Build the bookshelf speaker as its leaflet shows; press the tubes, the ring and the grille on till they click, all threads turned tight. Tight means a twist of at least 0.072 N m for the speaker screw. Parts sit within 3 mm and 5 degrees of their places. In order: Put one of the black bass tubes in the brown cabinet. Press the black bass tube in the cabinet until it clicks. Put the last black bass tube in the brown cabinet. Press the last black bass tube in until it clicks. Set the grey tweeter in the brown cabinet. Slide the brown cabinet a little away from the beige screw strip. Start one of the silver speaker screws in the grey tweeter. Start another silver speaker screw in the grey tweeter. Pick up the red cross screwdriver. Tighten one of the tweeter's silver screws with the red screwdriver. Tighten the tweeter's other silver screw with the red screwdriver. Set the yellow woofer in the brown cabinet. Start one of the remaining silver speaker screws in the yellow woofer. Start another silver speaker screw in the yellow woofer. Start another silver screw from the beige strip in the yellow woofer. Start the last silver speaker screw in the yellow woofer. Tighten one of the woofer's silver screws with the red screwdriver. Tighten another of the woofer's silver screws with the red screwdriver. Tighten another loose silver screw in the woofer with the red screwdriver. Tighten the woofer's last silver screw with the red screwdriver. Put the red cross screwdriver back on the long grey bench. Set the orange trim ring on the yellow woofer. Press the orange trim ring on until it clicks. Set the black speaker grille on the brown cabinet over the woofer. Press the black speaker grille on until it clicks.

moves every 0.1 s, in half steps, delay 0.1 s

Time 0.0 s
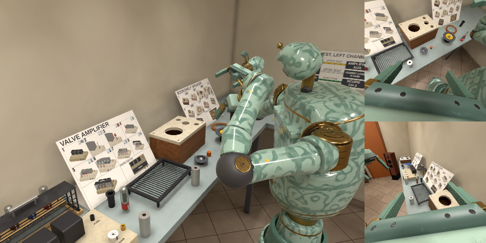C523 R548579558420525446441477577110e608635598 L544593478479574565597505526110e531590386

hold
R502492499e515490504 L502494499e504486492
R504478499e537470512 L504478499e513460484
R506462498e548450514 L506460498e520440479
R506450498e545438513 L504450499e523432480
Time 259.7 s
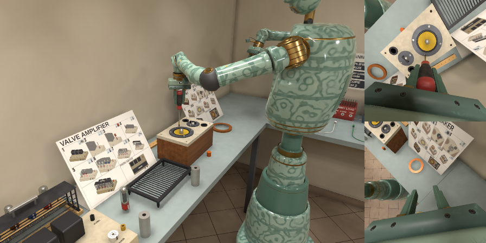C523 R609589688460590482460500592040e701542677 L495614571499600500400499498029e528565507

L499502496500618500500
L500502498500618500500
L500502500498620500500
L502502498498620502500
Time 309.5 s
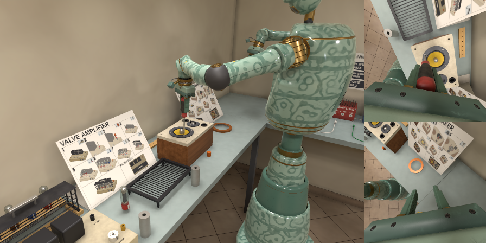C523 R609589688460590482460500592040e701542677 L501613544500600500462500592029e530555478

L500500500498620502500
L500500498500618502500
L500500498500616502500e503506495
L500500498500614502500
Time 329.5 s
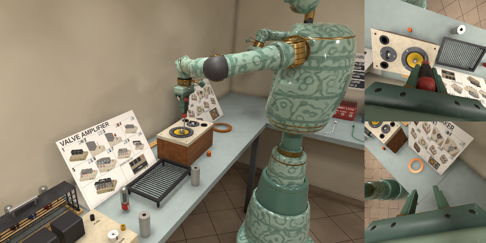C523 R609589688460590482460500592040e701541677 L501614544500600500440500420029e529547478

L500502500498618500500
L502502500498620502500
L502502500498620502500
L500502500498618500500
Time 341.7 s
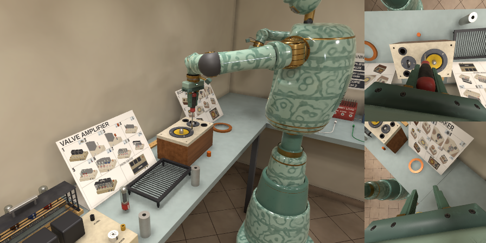C523 R609589688460590482460500592040e701542677 L512613561500600500419500441029e525547491

L502500498498618500500
L502500498498618500500
L500500498498618500500
L500500498498618500500
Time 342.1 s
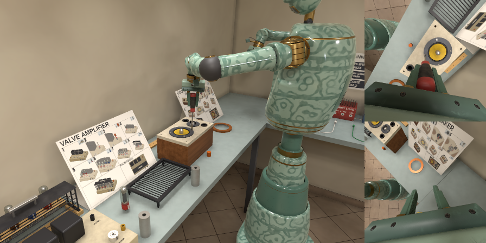C523 R609589688460590482460500592040e701542677 L512613561500600501403500525029e526550490

L500500498498618500500
L498500498498620500500
L502500498498618502500
L500500498500618502500
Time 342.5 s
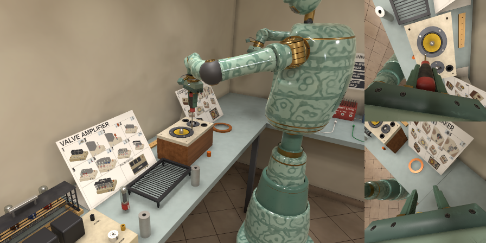C523 R609589688460590482460500592040e701542677 L512613561501600500459500591029e526554490

L500500500498618502500
L500500500498618502500
L500500498500618502500
L498500498500616500500
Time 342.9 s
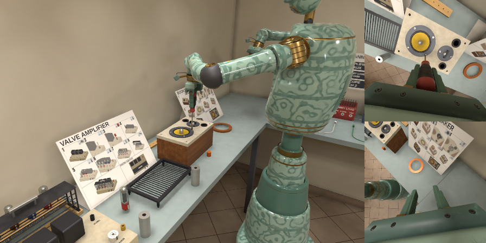C523 R609589688460590482460500592040e701542677 L512613561500600500545500589029e527557490

L500500498500614502500
L500500500500594502500
L500500500500568502500
L498494500500536500500
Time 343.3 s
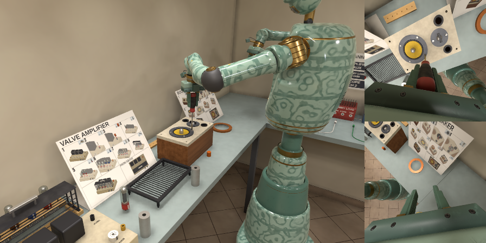C523 R609589688460590482460500592040e701542677 L512613560500600500596499529029e528561490

L498488500500504500500
L502488500500458502500
L502494500500418500500
L500498500500396498500
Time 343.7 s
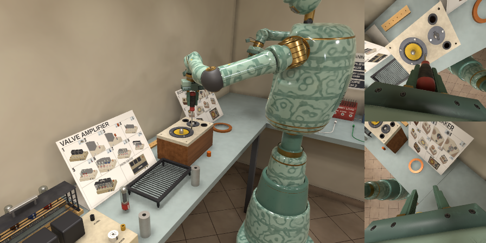C523 R609589688460590482460500592040e701542677 L511612561500600500597500526029e528560490

L502500500500388500500
L500500500500384500500
L502498498502382500500
L502498498502382500500
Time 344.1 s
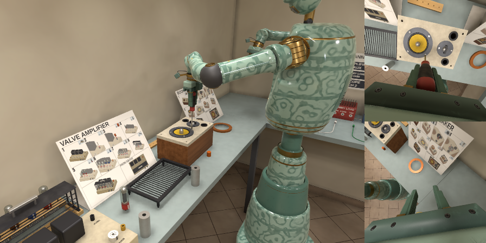C523 R609589688460590482460500592040e701542677 L512612561500600500546500589029e527556490

L500498500500382498500
L500498502500382498500
L502498502500382500500
L504498497502384500500
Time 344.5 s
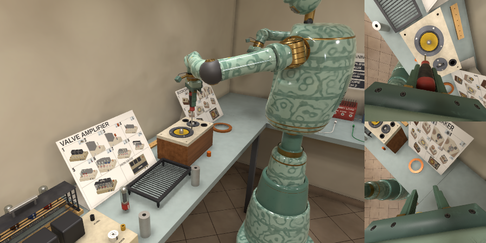C523 R609589688460590482460500592040e701542677 L512612561500600500460500591029e526553490

L502498498502382500500
L500500500500382498500
L500498500500382498500
L502498500502382500500
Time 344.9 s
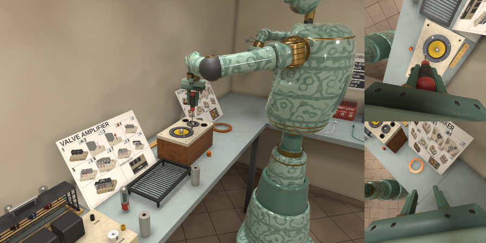C523 R609589688460590482460500592040e701542677 L512612561500600500404500527029e525549490

L502498498502382500500
L498498500500382498500
L500500500500382498500
L502500500502382500500
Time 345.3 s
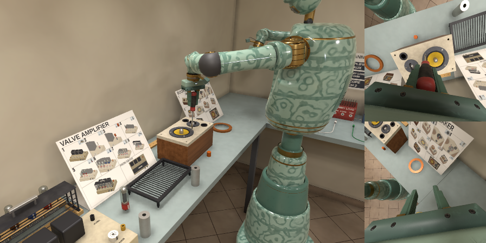C523 R609589688460590482460500592040e701542677 L512612561500600500419500442029e525546491

L500498500502386500500
L498498500500396498500
L502498500500412500500
L500498500500448500500
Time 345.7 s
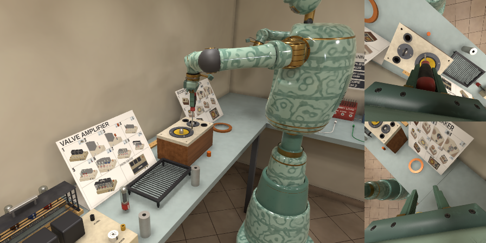C523 R609589688460590482460500592040e701542677 L512612561501600500490500401029e525543491

hold
hold
L500500498500500500500
hold
hold
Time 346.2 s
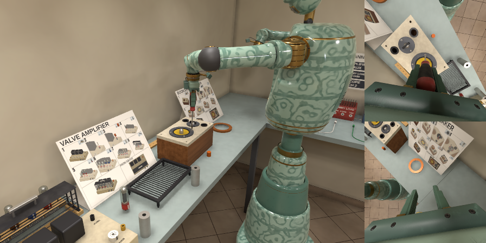C523 R609589688460590482460500592040e701542677 L511612561501600500513500401029e525542492

L502506500
L504512499500506502500
L504508499500542502500
L502502498500580500500
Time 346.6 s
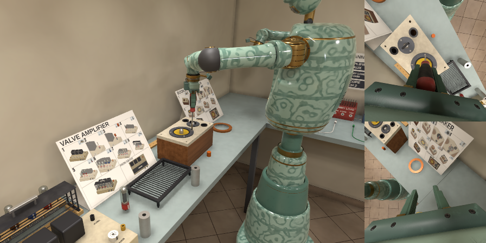C523 R609589688460590482460500592040e701542677 L512613561500600500511500401029e525542491

L500502500498604498500e500510502
L502502500498614500500
L502502500498618500500
L501502496500620500500
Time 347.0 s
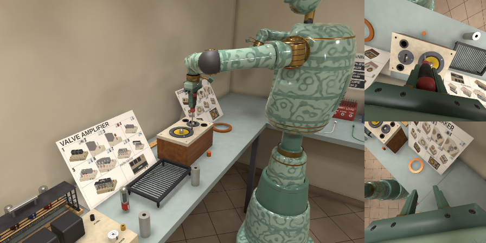C523 R609589688460590482460500592040e701542677 L512613561500600500443500418029e525545491

L502502498498618500500
L502502498498618500500
L502502498498618500500
L500502498498618500500
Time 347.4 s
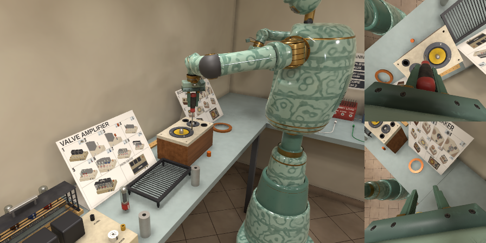C523 R609589688460590482460500592040e701542677 L512613561500600501400500493029e525548490

L500502498498618500500
L500502498498618500500
L502502498498616502500
L502502498498618502500
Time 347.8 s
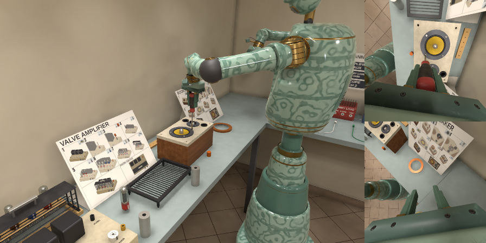C523 R609589688460590482460500592040e701542677 L512613561500600501432500573029e526552490

L498502500498620500500
L498502500498618500500
L499502496500618502500
L500502498500618502500
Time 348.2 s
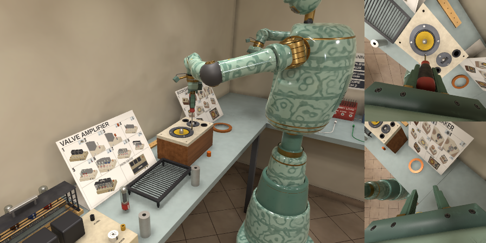C523 R609589688460590482460500592040e701542677 L512613561501600500514500599029e527555491

L500502500498618502500
L500502500498616502500
L500502498500606502500
L498500500500588500500
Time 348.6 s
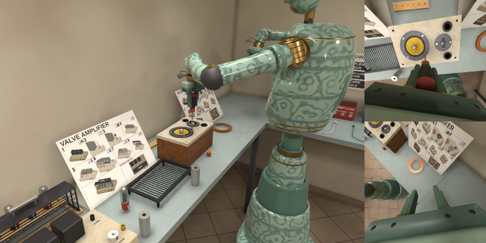C523 R609589688460590482460500592040e701542677 L512613561500600500585500552029e527559490

L498494500500552500500
L500490500500510500500
L502490500500460502500
L500494500500418500500
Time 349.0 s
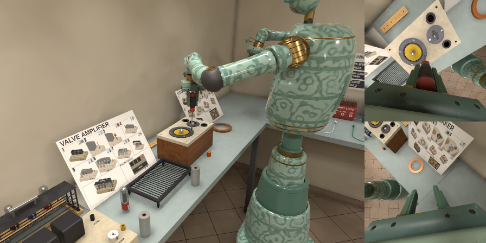C523 R609589688460590482460500592040e701542677 L511613561501600500599499515029e528560491

L502496498502396500500
L502500498502386500500
L502500500500384500500
L500498500500382498500
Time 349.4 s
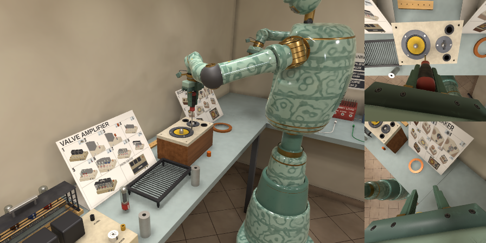C523 R609589688460590482460500592040e701542677 L512612561500600501564500576029e527557490

L500498498502382498500
L502498498502382500500
L502498500500382500500
L500498500500382498500
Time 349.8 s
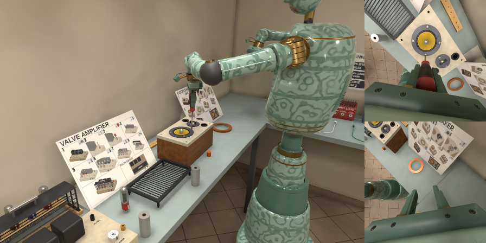C523 R609589688460590482460500592040e701542677 L512612560500600501481499598029e526553490

L500500502500382498500
L502498502500382500500
L502498500500382500500e496478503
L502498498502382500500
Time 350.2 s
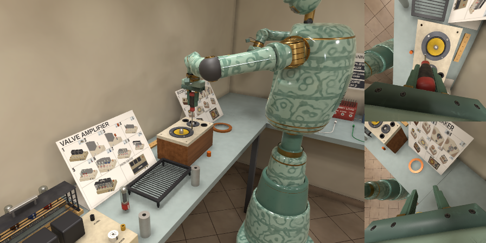C523 R609589688460590482460500592040e701542677 L512612561500600500412500547029e525550490

L502498498502384500500
L500498498502382498500
L500500500502382498500
L498500500500382498500
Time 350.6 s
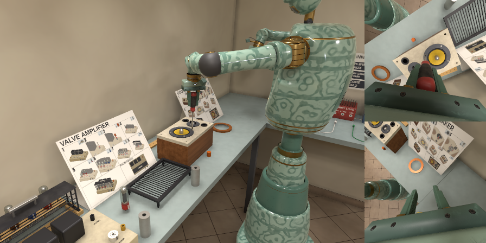C523 R609589688460590482460500592040e701542677 L512612561500600501408500461029e525546490

L502498502500382500500
L502498502500384500500
L502498498502396500500
L502498498502414500500
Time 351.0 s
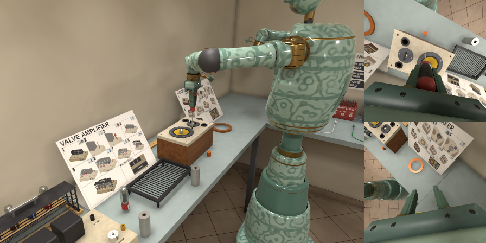C523 R609589688460590482460500592040e701542677 L512612561500600500472500404029e525542492

L500498500500448500500
hold
hold
L500498500500500500500
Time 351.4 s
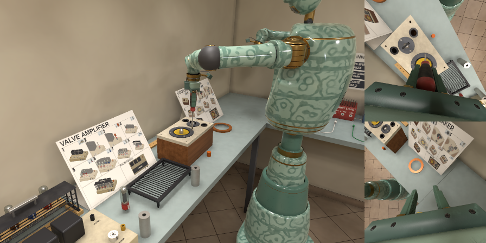C523 R609589688460590482460500592040e701542677 L512612561500600500513500401029e524541492

L500500500
L500506500
L500512500500506500500
L500508498500542500500
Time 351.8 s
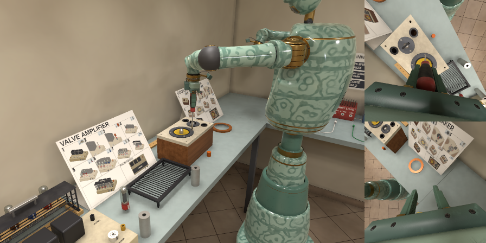C523 R609589688460590482460500592040e701542677 L512613561500600500512500401029e524541492

L502502498500582500500
L502502498500604500500
L502502498500614500500
L502502500498618500500
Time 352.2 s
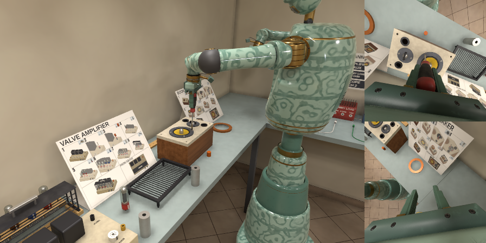C523 R609589688460590482460500592040e701542677 L512613561500600501453500412029e525544491

L502502500498620500500e500508502
L502502498498620500500
L502502498498620500500
L500502498498618500500
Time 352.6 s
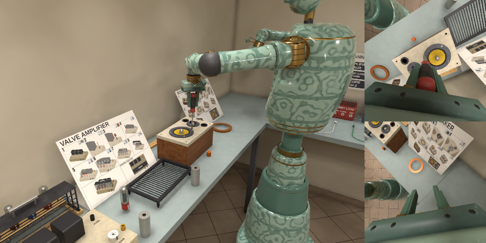C523 R609589688460590482460500592040e701542677 L512613561500600501402500482029e525546491

L500502498498618500500
L500502498498618500500
L500502498498618500500
L502502498498618502500
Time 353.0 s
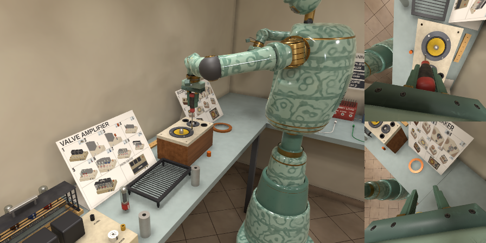C523 R609589688460590482460500592040e701542677 L512614561500600500424500565029e525550490

L499502496500620502500
L497502496500620500500
L500502498498620502500
L498502500498616502500
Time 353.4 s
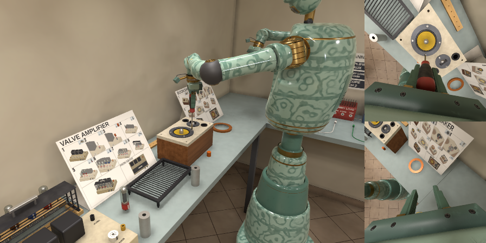C523 R609589688460590482460500592040e701542677 L512614561501600501503499600029e526553490

L498502500498618502500
L498502498500618502500
L498502500500616502500
L498502500500606502500
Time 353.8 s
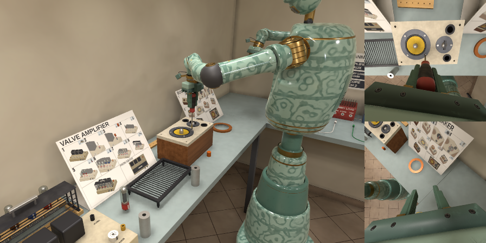C523 R609589688460590482460500592040e701542677 L511614561501600500579499561029e527557490

L500500500500588502500
L500496500500552502500
L500490500500512502500
L500488500500460502500
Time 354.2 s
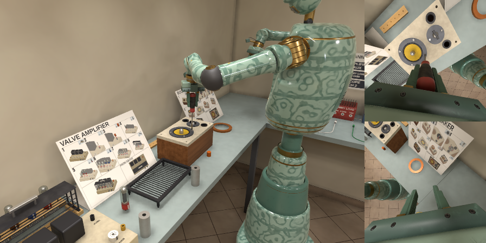C523 R609589688460590482460500592040e701542677 L511613561501600500599499513029e527559491

L500494498502418500500
L502498498502394500500
L500500500500386498500
L500498500500382498500
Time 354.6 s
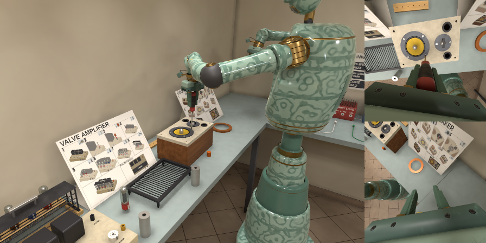C523 R609589688460590482460500592040e701542677 L511612561500600500572500569029e527557490

L502498500500382500500
L502498500500382500500
L504498497502384500500
L502498498502382500500
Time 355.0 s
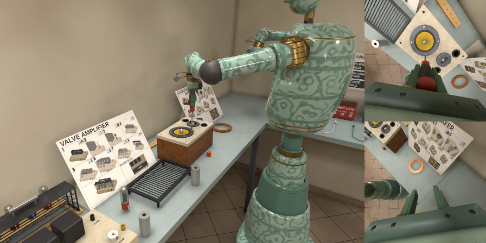C523 R609589688460590482460500592040e701542677 L512612561500600500492500600029e526553490

L500500500500382498500
L500500500500382498500
L502498500500382500500
L502498502500382500500
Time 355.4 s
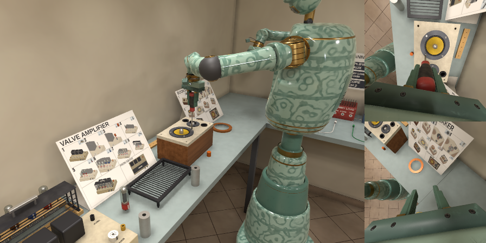C523 R609589688460590482460500592040e701542677 L512612561500600500417500556029e526550490

L500498498502382498500
L500498498502382498500
L502498502500382500500e497474505
L502498502500382500500
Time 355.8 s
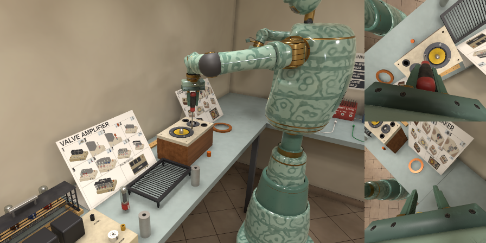C523 R609589688460590482460500592040e701542677 L512612561500600500404500471029e525546490

L502498500502382500500
L500498498502382498500
L498500500500384498500
L500498502500396500500
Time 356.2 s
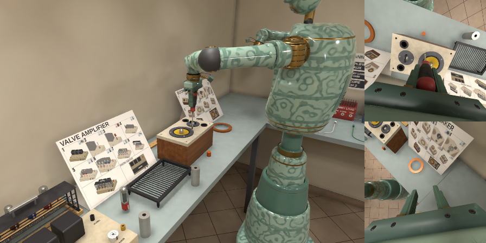C523 R609589688460590482460500592040e701542677 L512612561501600500461501408029e525542491

L500498500500412500500
L499498496502448500500
hold
L500500500500498500500
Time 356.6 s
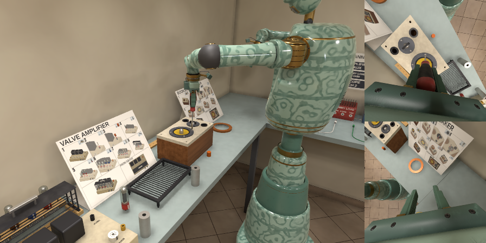C523 R609589688460590482460500592040e701542677 L512612561500600501513501401029e524539492

hold
hold
L502504498
L502510498500506500500
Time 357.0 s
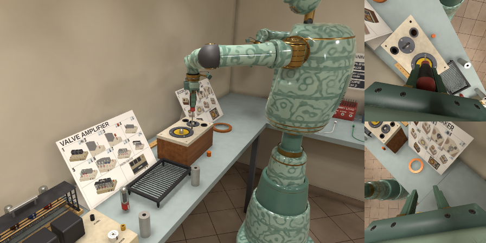C523 R609589688460590482460500592040e701542677 L511612561500600500513500401029e524539492

L500508500500542500500
L502504500500580500500
L504502497500604502500
L502502498500616500500
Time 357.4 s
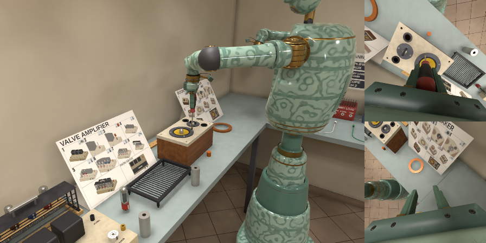C523 R609589688460590482460500592040e701542677 L512614561500600500473500404029e524541492

L502502500498620500500
L502502500498618500500
L502502500498620500500
L502502500498620500500
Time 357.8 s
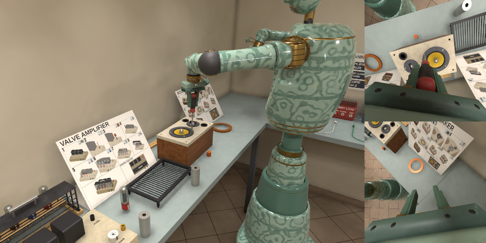C523 R609589688460590482460500592040e701542677 L512614561500600501408500460029e525545491

L500502500498618500500
L499502496500620500500
L499502496500620500500
L502502498498620502500
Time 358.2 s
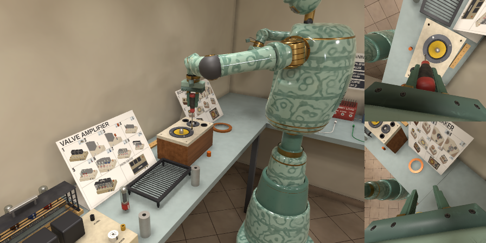C523 R609589688460590482460500592040e701542677 L512614561500600501411500546029e525549490

L500502498498620502500
L500502498498620502500
L500502498498620502500
L500502500498620502500
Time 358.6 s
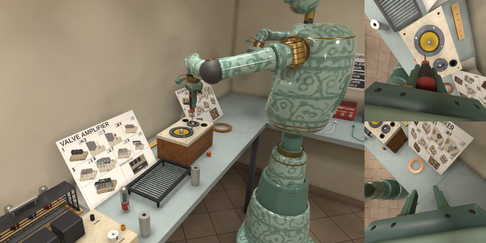C523 R609589688460590482460500592040e701542677 L512614561500600501480499598029e526552490

L500502500498620502500e501510506
L500502500498618502500
L496502499500620500500
L496502499500616500500
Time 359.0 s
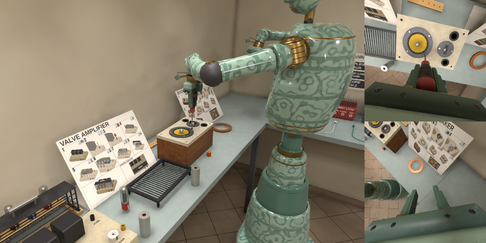C523 R609589688460590482460500592040e701542677 L512614561500600500564500577029e526555490

L500502500500606502500
L502500500501588504500
L500496500500552502500
L498490500500510500500
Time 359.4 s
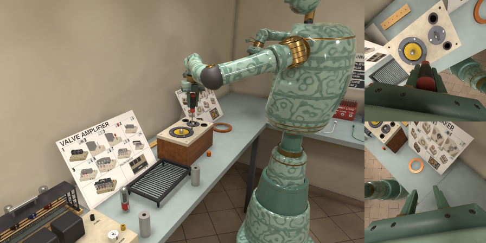C523 R609589688460590482460500592040e701542677 L512614561500600500599500516029e527558490

L498490500500460500500
L502494500500420500500
L502498500500396500500
L502498498502386500500
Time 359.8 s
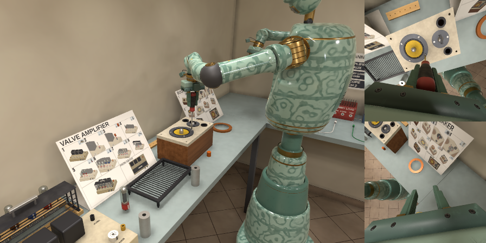C523 R609589688460590482460500592040e701542677 L511612561500600500586500551029e527556490

L502498498502382500500
L500498500500382498500
L502500500500382498500
L502498502500384500500
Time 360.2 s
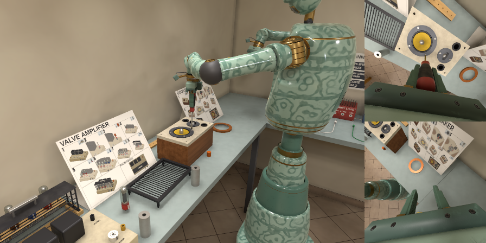C523 R609589688460590482460500592040e701542677 L511612561500600500515500599029e526553490

L502498500500382500500
L504498497502382500500
L501498496502382500500
L500500500500380498500
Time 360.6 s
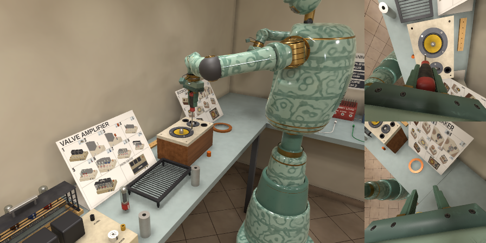C523 R609589688460590482460500592040e701542677 L512612560500600501432499574029e526550490

L500498502500382498500
L502498502500382500500
L502498498502382500500e498480500
L500498498502382498500
